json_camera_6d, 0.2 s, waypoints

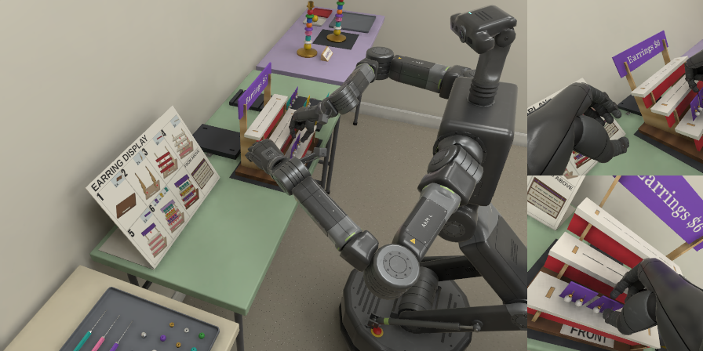R 120 -133 1438, -15 71 69, -86 -44 26, 8, tips 15 31 124, 15 64 126, 7 44 69, -10 40 62, -22 40 55. L 13 -43 1196, -6 25 97, 53 83 -18, 30, tips 15 -25 125, 21 -70 126, 4 -69 125, -13 -70 121, -28 -72 109. Base. Camera 977, 0 -75 -66
{"right": {"position": [0.120, -0.133, 1.438], "rotation": [-0.489, 0.556, -0.672, -0.860, -0.437, 0.264], "gripper": 0.008, "thumb": [0.015, 0.031, 0.124], "index": [0.015, 0.064, 0.126], "middle": [0.007, 0.044, 0.069], "ring": [-0.010, 0.040, 0.062], "little": [-0.022, 0.040, 0.055]}, "left": {"position": [0.013, -0.043, 1.196], "rotation": [0.843, -0.506, 0.179, 0.534, 0.825, -0.182], "gripper": 0.030, "thumb": [0.015, -0.025, 0.125], "index": [0.021, -0.070, 0.126], "middle": [0.004, -0.069, 0.125], "ring": [-0.013, -0.070, 0.121], "little": [-0.028, -0.072, 0.109]}, "base": [0.000, 0.000, 0.000]}

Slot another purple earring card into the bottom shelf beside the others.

{"right": {"position": [0.120, -0.134, 1.436], "rotation": [-0.480, 0.561, -0.675, -0.864, -0.436, 0.252], "gripper": 0.008, "thumb": [0.015, 0.030, 0.125], "index": [0.015, 0.064, 0.126], "middle": [0.007, 0.044, 0.074], "ring": [-0.010, 0.040, 0.063], "little": [-0.021, 0.039, 0.056]}, "left": {"position": [0.013, -0.043, 1.196], "rotation": [0.844, -0.506, 0.180, 0.534, 0.825, -0.183], "gripper": 0.031, "thumb": [0.015, -0.024, 0.125], "index": [0.021, -0.070, 0.125], "middle": [0.004, -0.070, 0.125], "ring": [-0.013, -0.070, 0.121], "little": [-0.027, -0.072, 0.109]}, "base": [0.000, 0.000, 0.000]}
